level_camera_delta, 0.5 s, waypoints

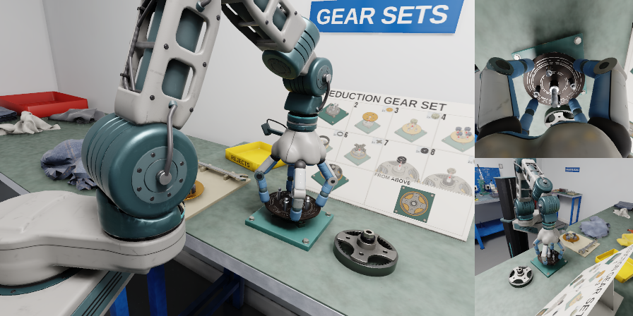R 134 309 573, 0 100 1, 100 0 -9, 100, tips 0 -60 157, 59 0 157, 0 59 157, -62 0 157. Base. Camera 371, 1 36 93, 100 -4 0

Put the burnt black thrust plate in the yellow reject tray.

R500492500500500500482t500515499i481500498m500480498r521500498 B500500500
